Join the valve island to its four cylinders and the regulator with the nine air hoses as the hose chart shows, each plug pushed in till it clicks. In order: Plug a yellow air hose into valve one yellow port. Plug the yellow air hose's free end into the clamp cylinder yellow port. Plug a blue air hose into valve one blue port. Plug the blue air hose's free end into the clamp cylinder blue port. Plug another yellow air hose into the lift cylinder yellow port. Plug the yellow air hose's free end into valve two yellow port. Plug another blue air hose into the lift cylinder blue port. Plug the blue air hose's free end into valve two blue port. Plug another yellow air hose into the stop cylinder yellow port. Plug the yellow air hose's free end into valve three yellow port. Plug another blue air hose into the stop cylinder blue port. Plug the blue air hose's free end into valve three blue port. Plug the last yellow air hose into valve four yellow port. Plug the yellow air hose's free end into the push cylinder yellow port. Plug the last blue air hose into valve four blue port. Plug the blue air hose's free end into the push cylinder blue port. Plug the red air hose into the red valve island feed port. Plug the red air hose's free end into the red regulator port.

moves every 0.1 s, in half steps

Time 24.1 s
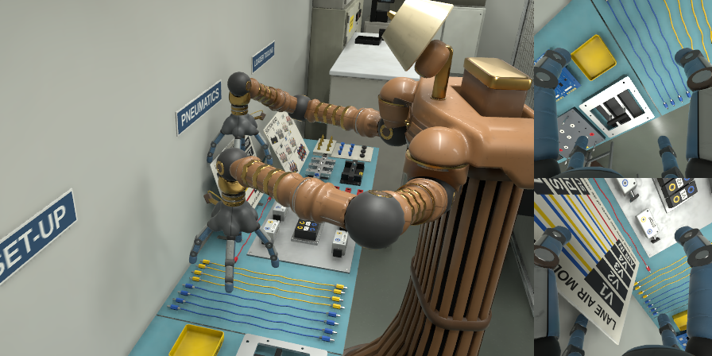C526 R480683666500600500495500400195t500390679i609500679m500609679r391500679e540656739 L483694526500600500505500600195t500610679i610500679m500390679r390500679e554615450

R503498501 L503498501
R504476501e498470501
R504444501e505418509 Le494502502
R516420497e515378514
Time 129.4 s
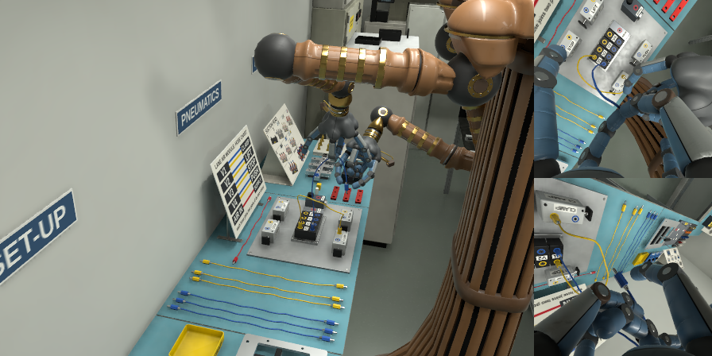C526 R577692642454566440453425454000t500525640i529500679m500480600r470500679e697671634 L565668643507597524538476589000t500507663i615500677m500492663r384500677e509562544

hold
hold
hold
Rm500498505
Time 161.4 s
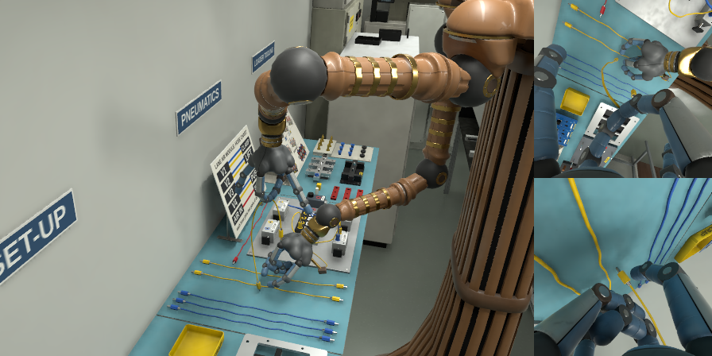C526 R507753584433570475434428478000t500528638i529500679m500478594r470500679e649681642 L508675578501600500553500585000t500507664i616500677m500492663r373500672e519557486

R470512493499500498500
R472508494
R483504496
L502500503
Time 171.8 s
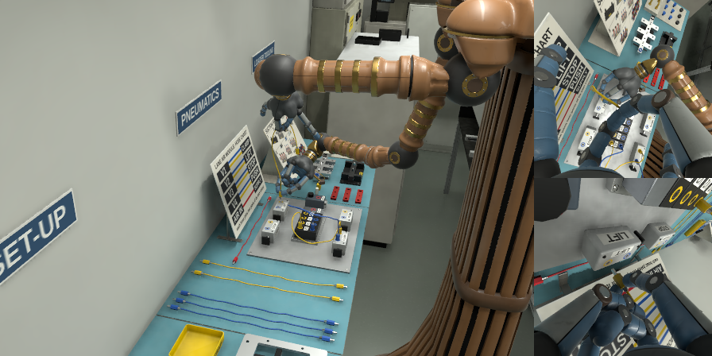C526 R523738711439556444461417461000t500528637i513500679m500478594r486500680e632677672 L525661703515582555552446566000t500507664i616500677m500492663r373500672e513577562

hold
hold
hold
R503502498503500501500 L502502496
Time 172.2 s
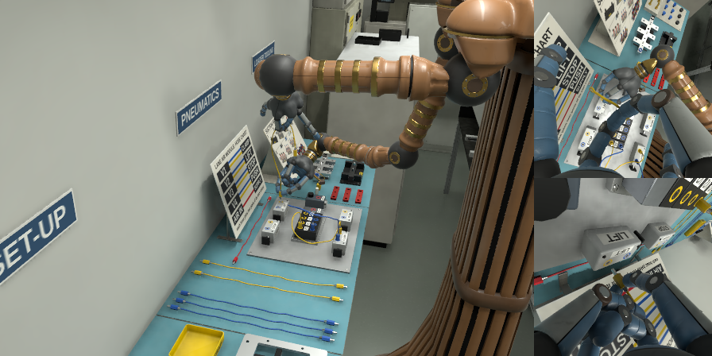C526 R523738711439556444461417460000t500528637i513500679m500478593r486500680e632677672 L525661703515582555552446566000t500507664i616500677m500492663r373500672e513577562

R505508497 L503508498
R503510498503500501500 L503510498
R501508497 L502508496
R501506497 L502506496
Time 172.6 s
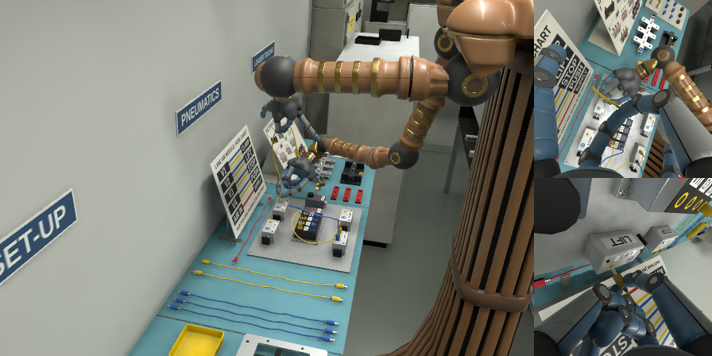C526 R523740711439556444461418459000t500528637i513500679m500478594r486500680e632677671 L525663703515582555552446566000t500507664i616500677m500492663r373500672e513579562

R502504496 L502506496
R503504498 L502506496
R502506499 L502506496
R502508499 L502508496
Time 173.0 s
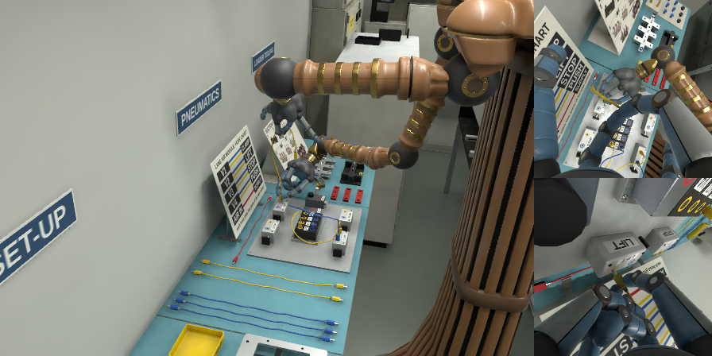C526 R523741711439556444461418459000t500528637i513501679m500478593r486500680e632677672 L525665703515582555552446566000t500507664i616500677m500492663r373500672e513580563

R502510496 L501510497
R502512496 L501508497
R502514499 L503506498
R502514499 L503504498
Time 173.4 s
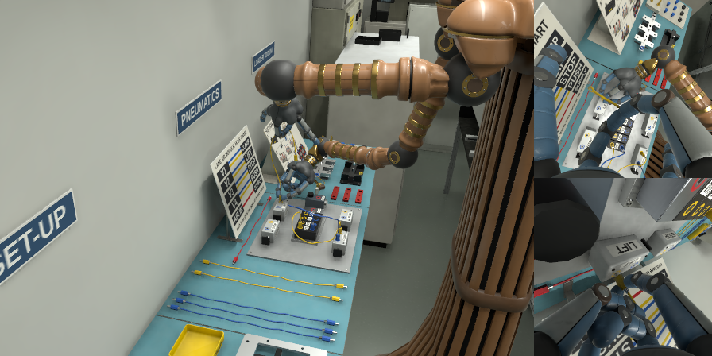C526 R523744711439556444461417459000t500528637i512504679m500478592r486503680e632677672 L525667703515582555552446566000t500507664i616500677m500492663r373500672e513581563

R502516496
R502516496
R501514497
R501506497
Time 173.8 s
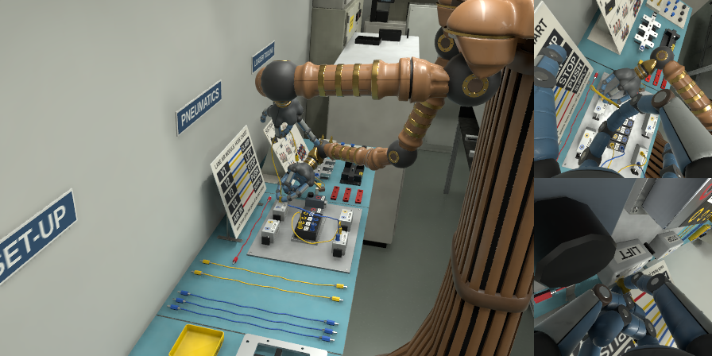C526 R523746711439556444461417459000t500528637i512504678m500478593r485503680e631677673 L525668703515582555552446566000t500507664i616500677m500492663r373500672e513581563

L502496496
hold
hold
hold
